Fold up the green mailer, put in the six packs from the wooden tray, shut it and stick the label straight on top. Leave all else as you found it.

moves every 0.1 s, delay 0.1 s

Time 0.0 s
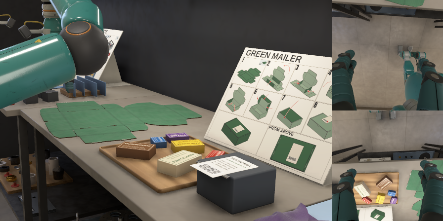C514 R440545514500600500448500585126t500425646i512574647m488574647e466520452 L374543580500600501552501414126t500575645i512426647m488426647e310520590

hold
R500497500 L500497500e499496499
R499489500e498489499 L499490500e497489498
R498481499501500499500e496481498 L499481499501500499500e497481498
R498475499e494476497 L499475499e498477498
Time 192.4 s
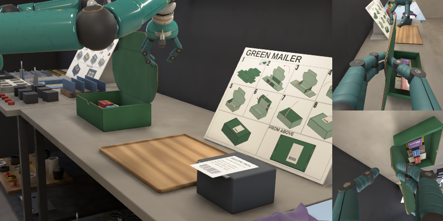C514 R499540593498583555400502493033t500474646i512525647m488525647e465513499 L464526656559546433422511439000t500507645i512493646m488493646e357513684

L493502497507504483500
L490504495511505476500
L490505495512505474500e476518508
L490507495513506475500i500514494m500510496
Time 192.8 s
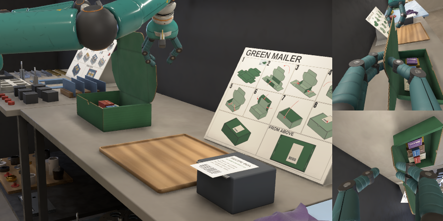C514 R499540593498583555400502493033t500474646i512525647m488525647e465513499 L461527655566537435425539446000t500507645i512490647m488494646e351518687

L491509496513507476500
L493511497514507476500i500517492m500508496
L494513497515506476500
L494515497515506476500
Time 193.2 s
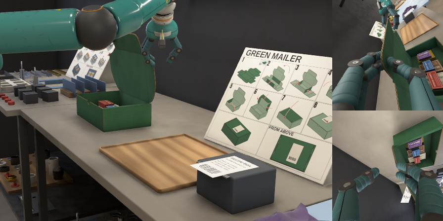C514 R499540593498583555400502493033t500474646i512525647m488525647e465513499 L457528653572524434443574464000t500507645i512487648m488495646e343527688

L496517498516506477500e493527497
L498518499517505477500
L499519499517504477500t500489494i500524489
L499518500517504477500
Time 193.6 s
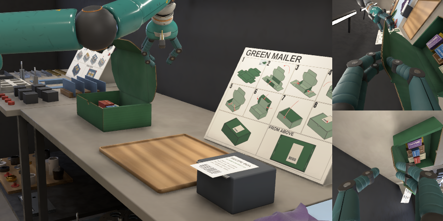C514 R499540593498583555400502493033t500474646i512525647m488525647e465513499 L455532651573514434468594485000t500505644i512486648m488493646e340539687

L499517500517503478500i500521491m500511496
L501516501515502478500e500526490
L502515501513501479500e502525489
L503513502512500481500e504525487
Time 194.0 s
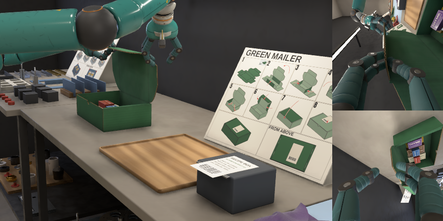C514 R499540593498583555400502493033t500474646i512525647m488525647e465513499 L455538651574503433506599512000t500506644i512489647m488493646e339552683

L503513502512500482500
L503513502511500482500
L503513502511500482500t500488494i500517492m500509496
L502510502508501487500t500494497i500508496m500504498
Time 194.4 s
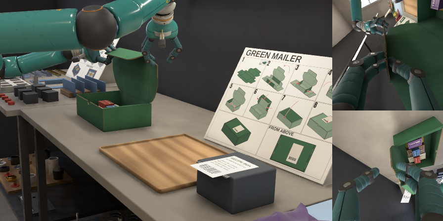C514 R499540593498583555400502493033t500474646i512525647m488525647e465513499 L456541652574493433534590528000t500507645i512490647m488493646e341562677

Lt500501500i500499500m500501500
L500504502t500502500i500498500m500499500
L497504504500500500500t500501500i500501500m500501500
L490501513t500501500i500501499m500500499
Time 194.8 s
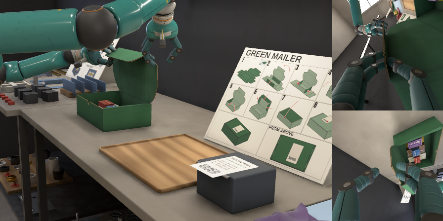C514 R499540593498583555400502493033t500474646i512525647m488525647e465513499 L456542652573490432541585532002t500508645i512486648m488491647e343566674

L482495526e486492509
L479492532503501501500t500510500i500495498m500491499e486484513
L481492530508502501500t500512501i500493498m500489500
L489492523517505502500t500509500i500494499m500492500
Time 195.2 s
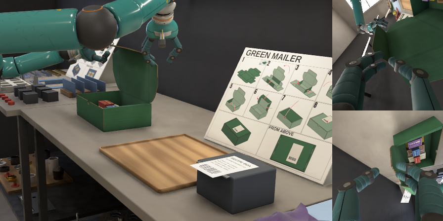C514 R499540593498583555400502493033t500474646i512525647m488525647e465513499 L448540663573493432542584535011t500513645i512483647m488487646e338563677

L496495517526507504500t500506500i500498500m500495500
L500496514531508504500t500506500i500497500m500494500
L501497513532509504500t500502500i500500501m500498500
L501496512533509504500t500504500i500497500m500496500
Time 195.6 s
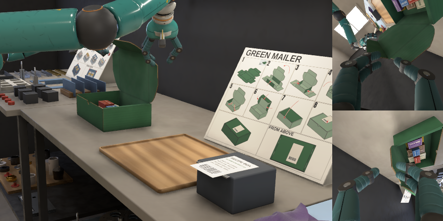C514 R500540593498583555400502493033t500474646i512525647m488525647e465513499 L446538671565524428544566561027t500523645i512478647m488478646e342548684

L502496512533508504500t500501500i500499500m500499500e515459506
L502497512533508504500t500503500i500498499m500498500
L501497511533508504500i500499500
L502497510533508504500i500498500m500498500
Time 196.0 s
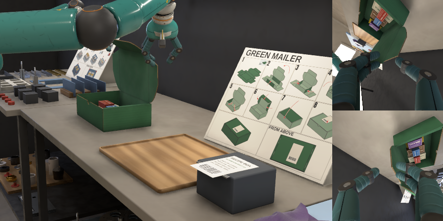C514 R499540593498583555400502493033t500474646i512525647m488525647e465513499 L447538676554561442550532580032t500525645i512476646m488477646e349531686

L502497509533508504500i500499500
L505500505525506503500
L509503499513503501500
L512506493505502501500
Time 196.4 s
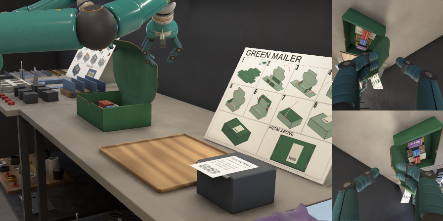C514 R499540593498583555400502493033t500474646i512525647m488525647e465513499 L448537680547582466557502582034t500526645i512475646m488475646e354520685

L513506491
L510506492
L505503497
hold
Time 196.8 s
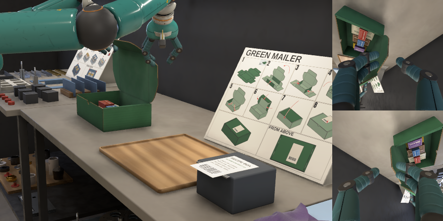C514 R500540593498583555400502493033t500474646i512525647m488525647e465513499 L453540677545584469559499581034t500526645i512475646m488475646e358521683

hold
R499502501t500501500i500499500m500499500 L500502499m500501500
R496511505500500499500t500502499m500498499 L503511493501500499500t500499500i500501500
R492521510501500498500t500508498i500494499m500494498 L506520488501500498500t500493499i500506499m500506499
R490525513502501498500t500505500i500495500m500495500 L507525486501500497500t500496500i500505500m500505500e495513502
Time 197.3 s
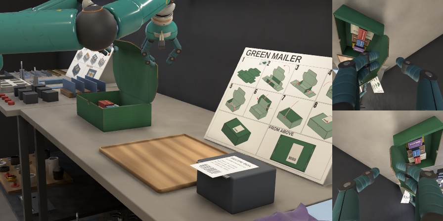C514 R499542594498583555400503493032t500475645i512524647m488524647e465514499 L453542676546583469559498581034t500526645i512475646m488475646e358522683

R490523513502501498500i500496500 L506523487501500497500t500496500i500504500m500504500
R494514507t500502501i500496500m500497501 L503514492t500497501i500504501m500504501
R498504502t500504500i500496500m500496500 Lt500496500i500504500m500504500
Rt500504500i500496500m500495500 Lt500496500i500505500m500505500
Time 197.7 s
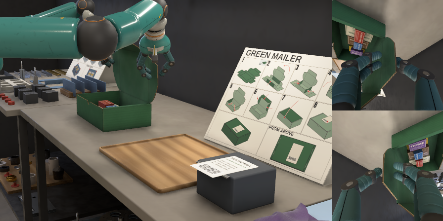C514 R495551599501582557400505494022t500480645i512519646m488519647e465519498 L456551671549582470559495581023t500520645i512481646m488481647e357527684

Rt500504500i500496500m500495500 Lt500495500i500505500m500505500
Rt500504500i500496500m500495500 Li500505500m500505500
R499500500500501500500t500504500i500496500m500495500 L499500499500499500500t500496500i500505500m500505500
R494501499500507500500t500504500i500496500m500495500 L496500496500493500500t500501500i500505500m500505500
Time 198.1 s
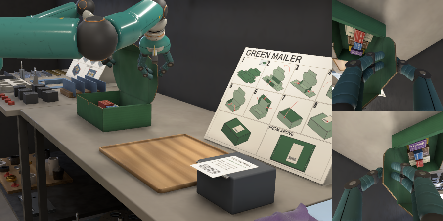C514 R495551599501582557400505494012t500485645i512514646m488514647e465519498 L456551670549582470559495581012t500515645i512486647m488486647e357527684

R489501497501514500500t500504500i500496500m500500499 L492501492500486500500t500501500i500505500m500505500
R486501497501516500500t500499500i500496500m500501500e498492486 L490501490500483500500i500505500m500505500
R486500498501517501500i500496500 L491501490499483499500i500505500m500505500
R487500501501519501500i500495500 L493501489499482499500t500492497i500504498m500504498
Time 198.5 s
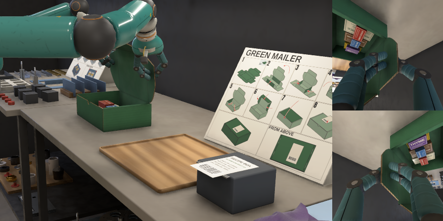C514 R491551598511582557401505511007t500487646i512510646m488513647e465517494 L453551668553582479544495590009t500517646i512492647m488491647e352528686

R487501503501520501500t500502499i500498500m500499500 L495501487499480500500t500484493i500508495m500509495
R486500504501521501500t500511496i500495498m500493498 L497500486499478500500t500477489i500511493m500513492
R486500505501523501500t500520492i500491495m500487495 L498500485499476499500t500478489i500510494m500515492
R487501507501528501500t500524489i500487493m500484493 L500499485498472499500t500482491i500507497m500516492
